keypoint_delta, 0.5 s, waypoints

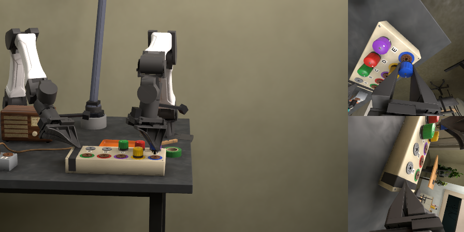R -291 559 1759, 53 56 -64, 48 -82 -32, 0. L -42 528 1682, -14 99 -7, 48 1 -88, 30. Camera 618, 1 25 97, 100 -2 0

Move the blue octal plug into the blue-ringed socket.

L500510502499499503503499494
